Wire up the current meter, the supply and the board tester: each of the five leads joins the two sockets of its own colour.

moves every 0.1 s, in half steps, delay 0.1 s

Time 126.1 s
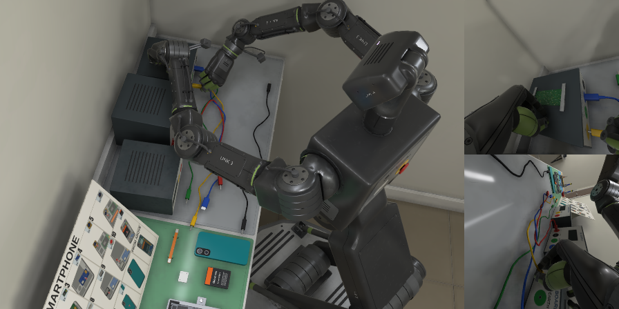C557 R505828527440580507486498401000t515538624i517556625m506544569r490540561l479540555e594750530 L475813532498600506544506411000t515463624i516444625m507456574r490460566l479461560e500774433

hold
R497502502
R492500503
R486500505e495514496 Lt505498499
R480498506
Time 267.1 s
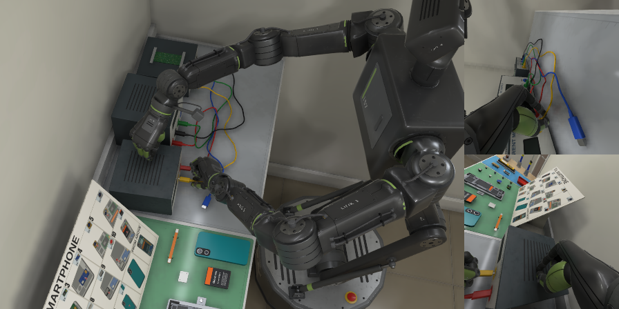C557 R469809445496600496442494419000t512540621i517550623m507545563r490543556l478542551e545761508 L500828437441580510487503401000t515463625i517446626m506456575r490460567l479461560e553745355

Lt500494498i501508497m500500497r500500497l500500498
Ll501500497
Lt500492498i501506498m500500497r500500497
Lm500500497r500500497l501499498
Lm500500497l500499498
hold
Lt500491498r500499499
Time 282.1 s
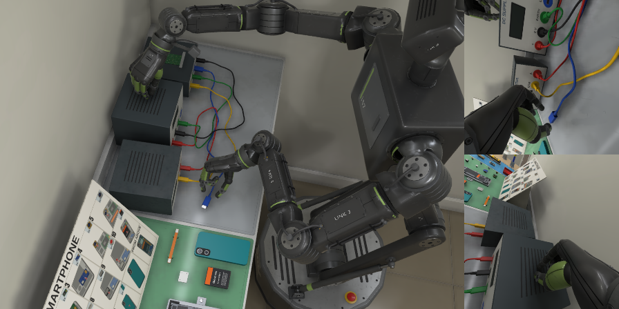C557 R465797491496600496435494425000t515538624i516556626m506543574r490541566l479539559e552758534 L512827429475579444593503463017t515476624i515431625m507456574r490460566l479461560e564783372

R503524497
Rt501499501
R501524497
hold
hold
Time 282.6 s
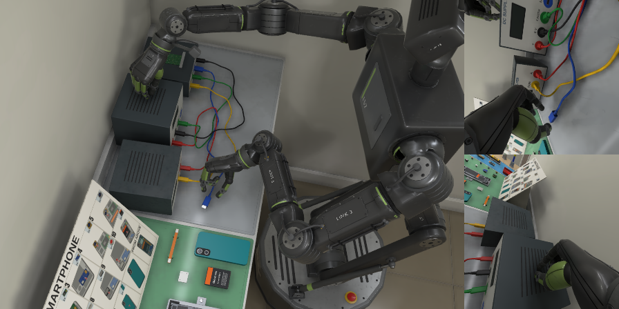C557 R465797491495600496435494425000t515538624i516556626m506543574r490541566l479539559e551758533 L512827429475579444593503463017t515476624i515431625m507456574r490460566l479461560e564783372

R503526497
R503528497 L498502501501502497500
R503532497t500499500 L498508501
L497510499502502499500
L497512499
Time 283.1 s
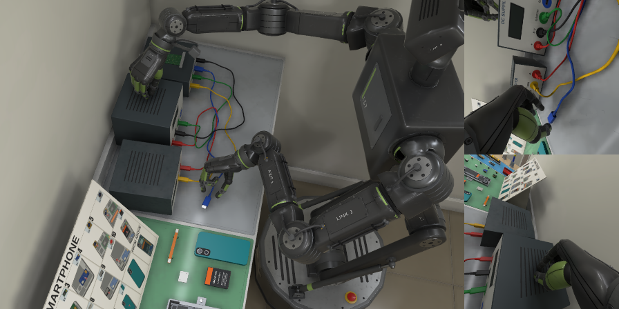C557 R465797491495600496435494425000t515537624i516556626m506543574r490541566l479539559e551758533 L512828429475580445592503462017t515476624i515431625m507456574r490460566l479461560e565783372

L497512499
R503534497 L499512498
Rt500500501 L499512498
L499512498e498498501
L497512499
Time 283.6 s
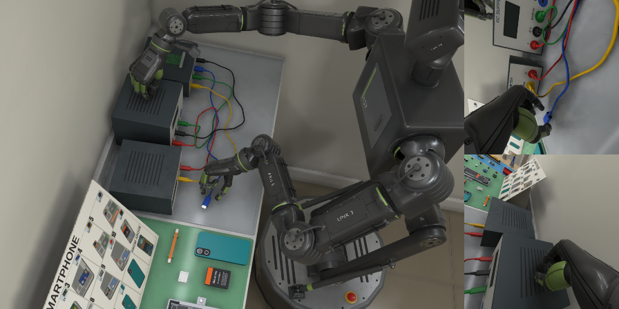C557 R465797491495600496435494425000t515537624i516556626m506543574r490541566l479539559e551758533 L512832429475580446592503462017t515476624i515431625m507456574r490460566l479461560e565784372

L497510499
L498510501
L498512501
L499512498
L497500499
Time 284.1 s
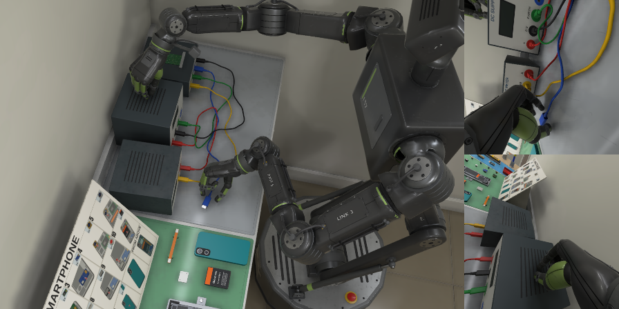C557 R465797491495600496435494425000t515537625i516556626m506543574r490541566l479539559e551758533 L512834430475580446592503462017t513476624i515431625m507456574r490460566l479461560e566784372

Lt502500500
L497500497i500499500
hold
Li499499500
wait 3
L495500497497502499500t500498501i500503500
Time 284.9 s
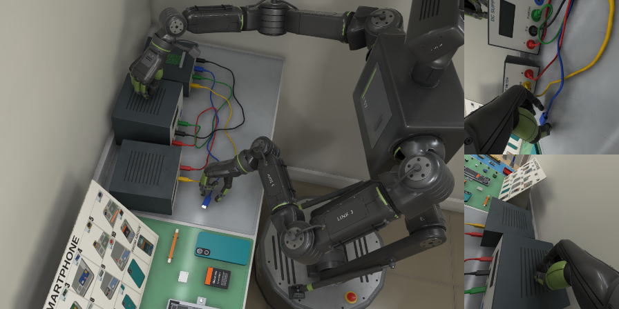C557 R465797491495600496435494425000t515537625i516556626m506543574r490541566l479539559e551758533 L512834429475580446592503462016t515475624i515431625m507456574r490460566l479461560e566784372

Lt500496500i500505500
Rt501500500 L495502497500500500500i500505500
L497502499t500494500i501505500
Li500505500
Li501505500
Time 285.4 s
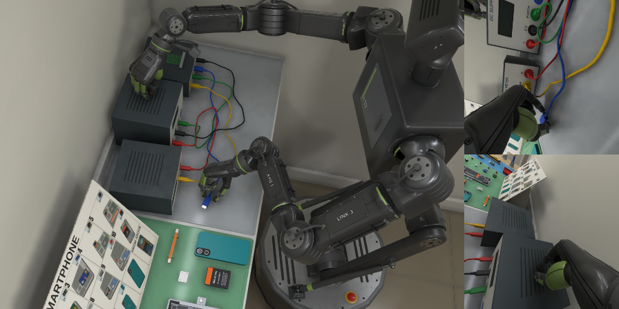C557 R465797491495600496435494425000t515537624i516556626m506543574r490541566l479539559e551758533 L511834429475580445592502461008t514470625i515437626m507456574r490460566l479461560e565784372

Lt501495500i501506500
Lt500494500i500502500
Lt501496499i500504499
Lt502488496i502512496m500500498r500500498l500500499
Lt502484495i503516495m500500497r500500497l500500497
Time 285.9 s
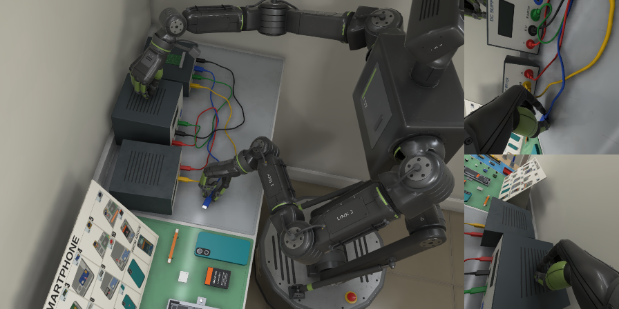C557 R465797491495600496435494425000t515537624i516556626m506543574r490541566l479539559e551758533 L511834429475580445592502461005t514468625i515440626m507456574r490460566l479461559e565784372

Lt502489497i502511497l501500497
Rt501500500 Lm500500497r500500497
Lt501488497i501512496m500500497r500500497l501499497
Lt501490497i501511497m500500497
Lm500500497r500500497
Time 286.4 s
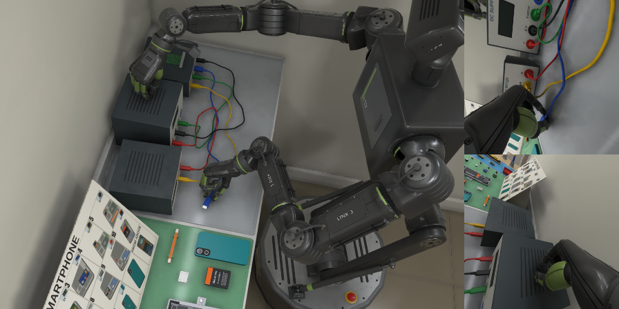C557 R465797491495600496435494425000t515537624i516556626m506543574r490541566l479539559e551758533 L511834429475580445592502461004t514467625i516441626m507456569r490460561l479460555e565784372

Rt501500501 Lm500500497r500499497l500500498
L498494501500502500500m500500497
L499478509500508500500
L498460520500518500500m500500497r500499499l500499499
L496448535500526500500
L496448545500532500500
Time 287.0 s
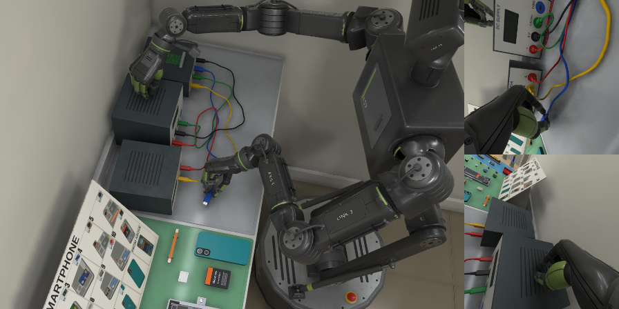C557 R465797491495600496435494425000t515537625i516556626m506543574r490541566l479539559e551758533 L511828432470580448588502453004t515467625i515441626m507456565r490459558l479460553e563781371

L495456552502536499500r499499499l500499499
L497464556501538497500e478472505
L497468558500538500500e477470507
L497474558500538500500
L495482558502536499500
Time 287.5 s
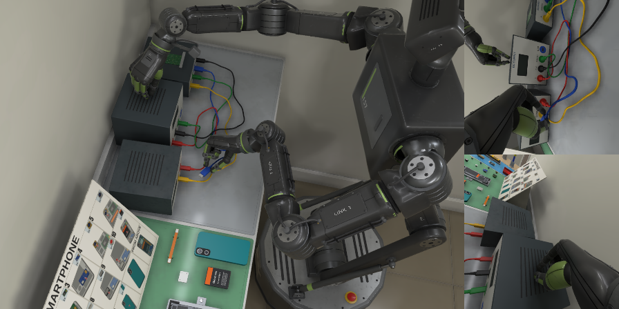C557 R465797491495600496435494425000t515537625i516556626m506543574r490541566l479539559e551758533 L510817448454579460567502426004t514467625i515441626m507456564r490458557l478458552e558774373

Rt501500500 L494490561502536499500t501489497i502511496
L495496563502538499500i502510497m500499499r500499499
L497500562502538499500t501488497i502512496
L495500563502538499500t502486496i502514495
L495500563502538499500t502484495i502516494
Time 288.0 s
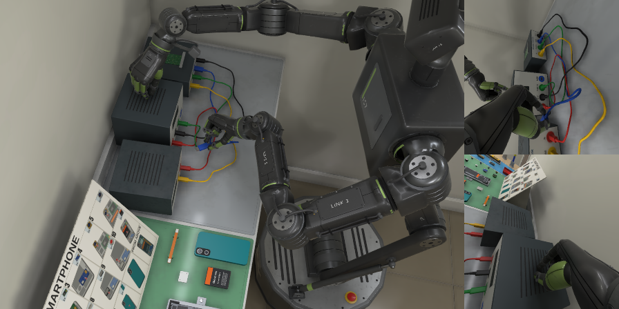C557 R465797491495600496435494425000t515537624i516556626m506543574r490541566l479539559e551758533 L509815466444580479537502407004t514467625i516441626m507455563r490457556l478458551e554770379

L494506561502536499500t502483495i503517494e484476528
L494510561502536499500t502481494i503518493
L496516560500538500500t502480494i503519493
L495522556500538500500
L491526551502534499500t500503502i499496502m500501505r500502504l501502503
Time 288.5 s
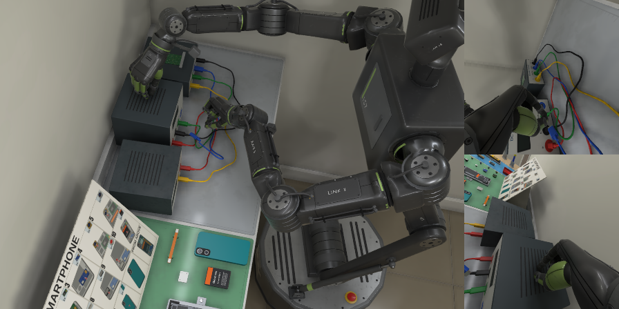C557 R465797491495600496435494425000t515537624i516556626m506543574r490541566l479539559e551758533 L508818484440580500503501400000t515459623i517449624m507455563r490457556l478458551e551764389

L491518532502522499500t501500502i500499502m499502511r500503510l501503508
L495506512t501499501
Rt500500501 Li500502500
Lt501490497i501509497m500500501r500499500l500499500
L499498496500502500500t501487496i502512496m500500498r500500498l500500499
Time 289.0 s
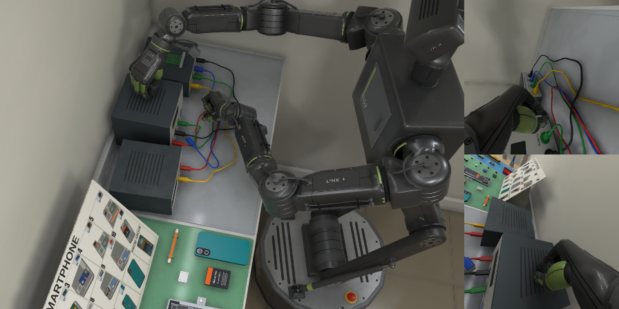C557 R465797491495600496435494425000t515537624i516556626m506543574r490541566l479539559e551758533 L507821491440580508489502401000t515460625i516447626m506457574r490460566l479461559e550762393

L496490489500508500500t501493497i501506497m500500498r500500498l500499499
L493482479500516500500t501504499i500496499m500500501r500500501
L490478470500522500500t500511500i498489500l500500501
L488480464499526498500t500511500i499488500r500500502e485444473
L488482462501528497500i499491501e491460471
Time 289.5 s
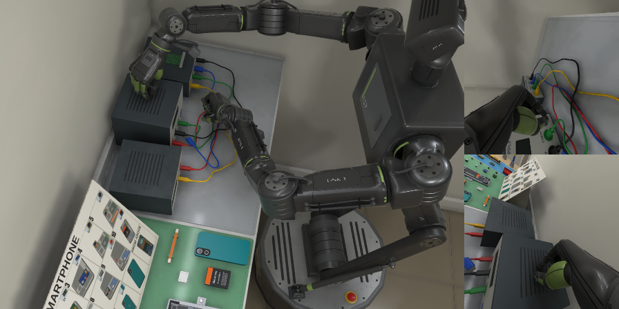C557 R465797491495600496435494425000t515537625i516556626m506543574r490541566l479539559e551758533 L506817486441580515476501403000t515464624i516442625m506457574r490460565l478461559e547752387

Rt500500499 L486488462502526499500e502496466
L486494462500526500500e511530463
L487500460500530500500e517548467
L487504454502534499500e519550473
L484506449502536499500
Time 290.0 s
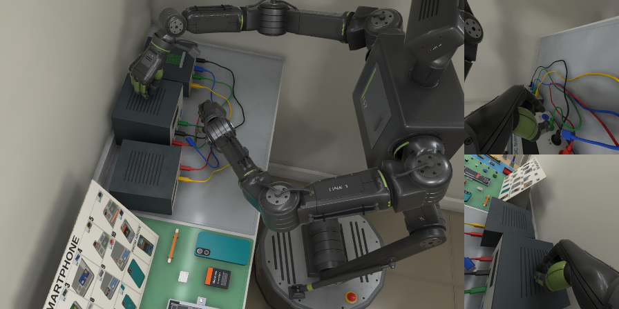C557 R465797491496600496435494425000t515537624i516556626m506543574r490541566l479539559e551758533 L503815476448580530452502412008t515470624i516436626m506457574r490460566l478461559e549758378

Rt500501501 L484512450502534499500
L487514458501528502500
L491514471501520502500
L492510482500512500500
hold
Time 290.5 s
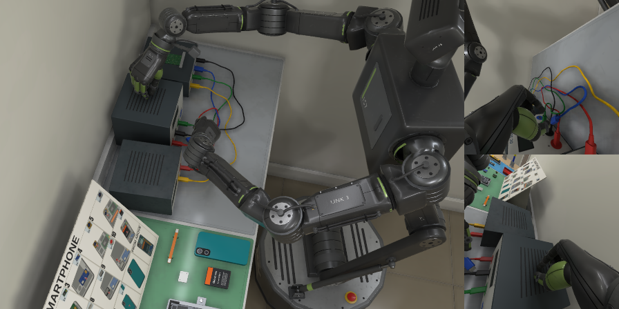C557 R465797491495600496435494425000t515537624i516556626m506543574r490541566l479539559e551758533 L500818466458580543431503427008t515470624i516436626m506457574r490460566l478461559e552764378

hold
Rt500501500
hold
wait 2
L497502499
hold
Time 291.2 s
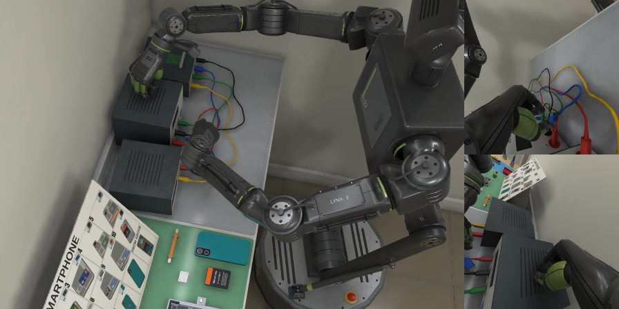C557 R465797491496600496435494425000t515537624i516556626m506543574r490541566l479539559e551758533 L500819466458580543431503428008t515470624i516436626m506457574r490460566l478461559e552764378

hold
L497500499
hold
L497502499i500501500
L500516494503508501500t500499501
L501530489503514503500
Rt500501500 L499532492503510501500t500499500i499500500
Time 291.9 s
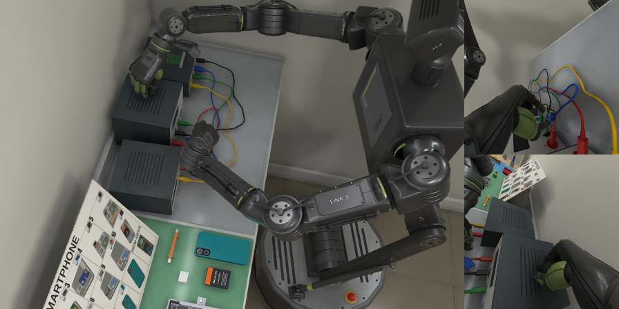C557 R465797491495600496435494425000t515537624i516556626m506543574r490541566l479539559e551758533 L500822465459579546427502432007t515470625i516437626m506457574r490460566l478461559e553766379

L499526496
L497516499
L499510498
hold
hold
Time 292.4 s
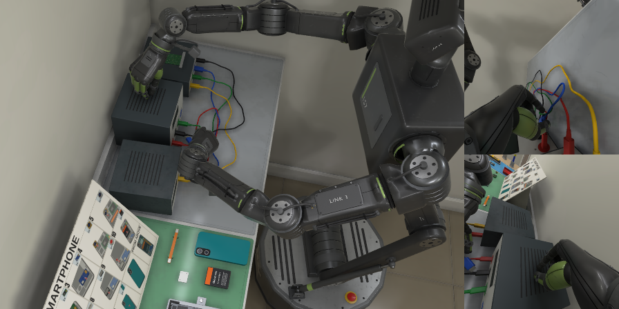C557 R465797491496600496435494425000t515537624i516556626m506543574r490541566l479539559e551758533 L500826465460579547426503433007t515469624i515437626m506457574r490460566l478461559e553769381

Lt500496500i501505500
Li501506500
Lt500496500i501506500
Lt500496500i501506500
Lt500496500i501506500
Lt500496500i501506499
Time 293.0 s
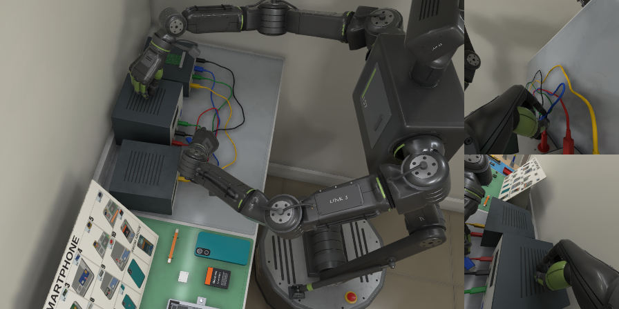C557 R465797491496600496435494425000t515537624i516556626m506543574r490541566l479539559e551758533 L500826465460579547426503433000t515464624i516444626m506457574r490460566l478461559e553769381

Lt500496500i500504499
Lt500499500i500504499
Lt500494498i501508498m500500499r500500499
Lt501490496i502514495m500500497r500500497l501499498
Lt501491497i502511496
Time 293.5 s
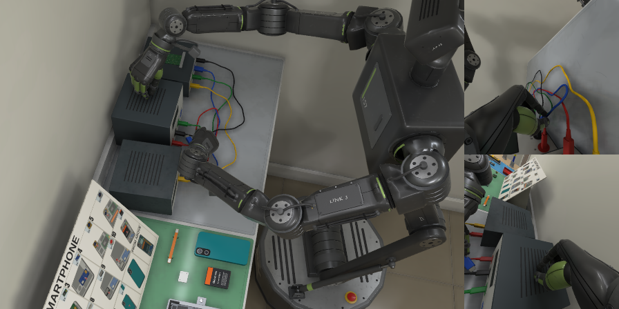C557 R465797491496600496435494425000t515537624i516556626m506543574r490541566l479539559e551758533 L500826465460579547426503433000t515463625i516447626m506457573r490460566l478461559e553769381

Lm500500497r500500497l501499497
Lm500500497r500500497
Lm500500497l500500498
Rt499501500 L504490492500498500500r500499498l500500498
L510480484500494500500m500499498
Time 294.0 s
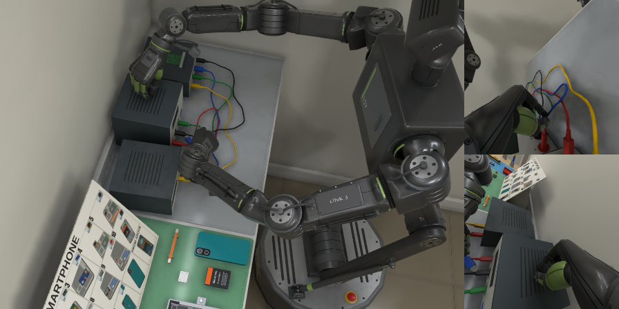C557 R465797491496600496435494425000t515537624i516556626m506543574r490541566l479539559e551758533 L500826465460579547426503433000t516463625i517447626m506457569r490460561l479460555e553768380

L514472472500486500500r500499499e503480436
L521470466500478500500r500499499
L526476462499470498500
L526484464499464498500
L526488464500462500500
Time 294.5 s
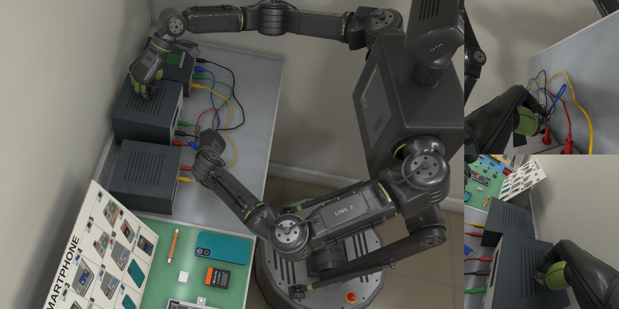C557 R465797491496600496435494425000t515537624i516556626m506543574r490541566l479539559e551758533 L505819456451579538441502419000t516463625i517447626m506456567r490459560l479460554e556762361

L525492467500462500500
Rt500502500 L521498468501464497500
L516502470501468497500e509476470
L514506470501470497500e526520469
L512512467499466498500e544560467
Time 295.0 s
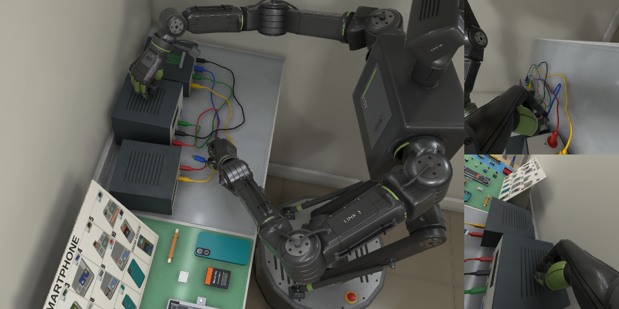C557 R465797491496600496435494425000t515537624i516556626m506543574r490541566l479539559e551758533 L511818447442579520470502405000t516463624i517447626m506456567r490459560l479460554e560755349

L506516460500462500500
L506516458500460500500
L506518460500462500500
Rt501502500 L506520465498466501500
L505524469498468501500
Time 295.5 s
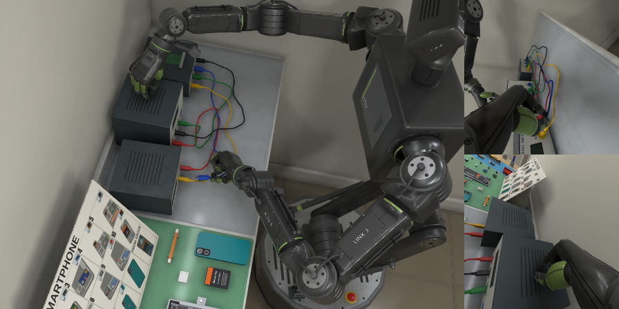C557 R465797491495600496435494425000t514537625i516556626m506543574r490541566l479539559e551758533 L514823436439579500504503400000t516463624i517447626m506456567r490459560l479460554e573773344

L507528477500472500500
L507530481500476500500
L506524486500482500500
L503520489498488501500
L500520494498494501500
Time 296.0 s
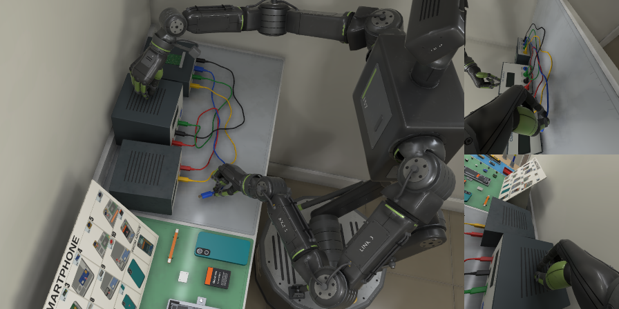C557 R465797491495600496435494425000t515538625i516556626m506543574r490541566l479539559e551758533 L516829430440579486526503404000t516463624i517447626m506456567r490459560l479460554e581782345

Rt502501500 L497520499
L496516501
L498512501
L498506501
L498502501
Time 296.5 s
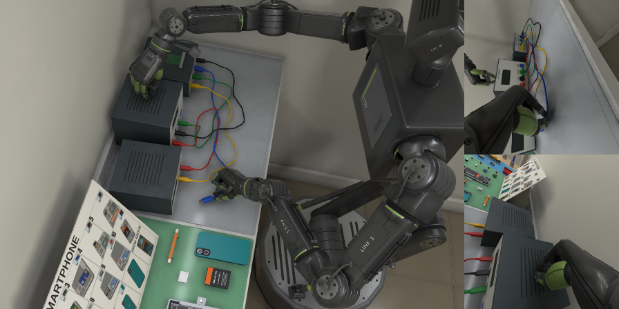C557 R465797491495600496435494425000t515537625i516556626m506543574r490541566l479539559e551758533 L516833429440579485528502404000t516463624i517447626m506456567r490459560l479460554e582784346

Rt502501499
hold
Lt500493498i501509497
L497502499t500499499i500500499m500501503r500500502l500500502
L497500499t500508500i499489500m500501505r500500503
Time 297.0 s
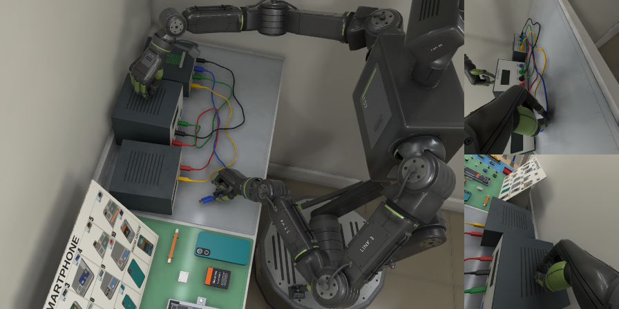C557 R465797491495600496435494425000t515537623i516556626m506543574r490541566l479539559e551758533 L516833430440579485528502404000t515463624i516447626m506456567r490459560l478460554e582784346

R503534497t501501501 L496492499t500512500i499484500m500500506r500500504
L493484498500498500500t500513500i499483499m500500505l500500502
L486478496502490499500t499508500i499490500m500500502r500500502
L482478495501484497500i499497500m500500501r500500502l500500502
L482484497501484497500
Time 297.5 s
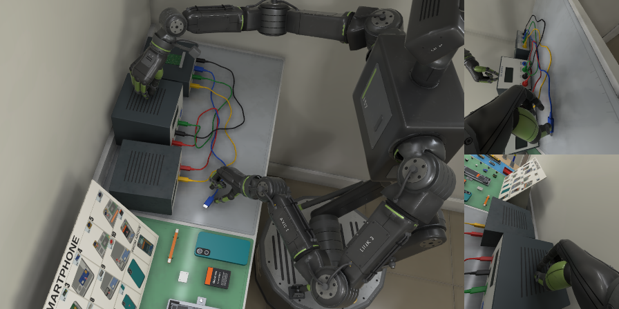C557 R465797491495600496435494425000t515538624i516556626m506543574r490541566l479539559e551758533 L514829429442579482534503406018t515476624i515430625m506456574r490459565l478460558e581784346

L484490497499486498500t500499500i500501500r500501501
L493498498499492498500t500499500r500501501
Ll501501501
Rt501500501 L497500499
hold
L497500499500494500500
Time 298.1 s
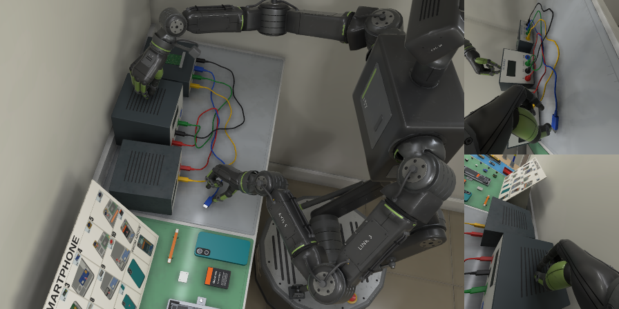C557 R465797491495600496435494425000t515538624i516556626m506543574r490541566l479539559e551758533 L513828428444580478540503408017t515476624i515430626m506456574r490460566l479461559e580784348

L498502501500482500500
L498504501500474500500
L498504501500470500500
Rt502500500 L500504500499468498500e500522534
L500504500499470498500
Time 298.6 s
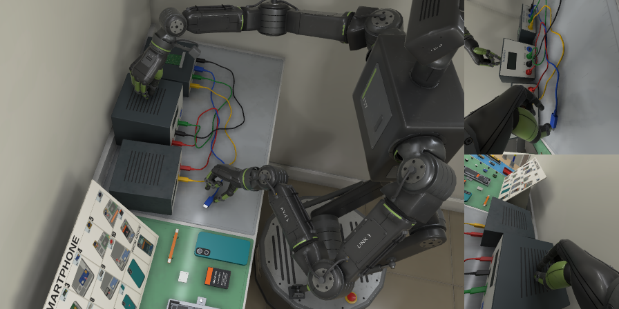C557 R465797491495600496435494425000t515538625i516556626m506543574r490541566l479539559e551758533 L513828428449580467558503418017t515476624i515430626m506456574r490460566l479461559e581790355

L498506501498470501500
L498504501498470501500
L498504501500470500500
L497504499500468500500
Rt501499500 L497504499500474500500
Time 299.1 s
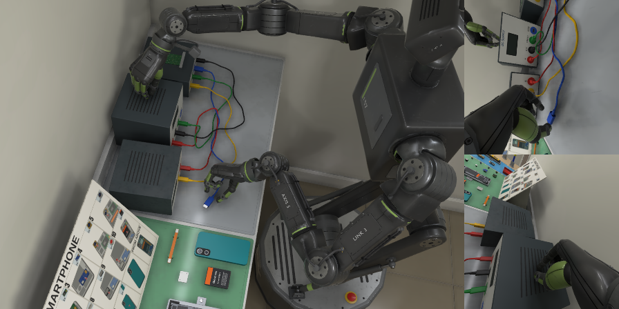C557 R465797491495600496435494425000t515538624i516556626m506543574r490541566l479539559e551758533 L514829428461580454579503438017t515476624i515430626m506456574r490460566l479461559e582796366

L499508498500486500500
L497512499
L497498499
Rt501499501
hold
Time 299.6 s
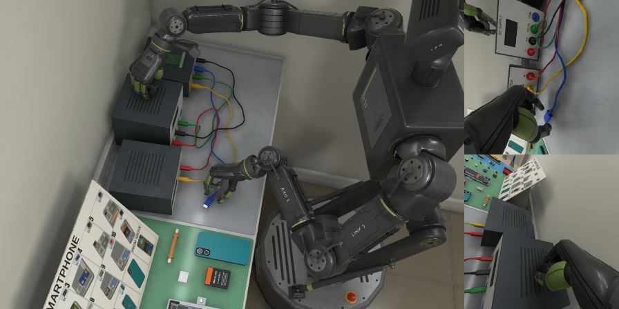C557 R465797491495600496435494425000t515537624i516556626m506543574r490541566l479539559e551758533 L514830428465580451584503446017t515476624i515430626m506456574r490460566l479461559e582797368

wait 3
Rt501499501 Li500501500
L497502499499500498500t501495499i501506499m500500499r500500499
L499504498t501500500i500501500m500500501r499500500
L497508499t500495499i500504499m500500499r500500499
L497512499t500502500i499499500m500500501r500500501
L498512501t500497499i500504499m500500499r500500499
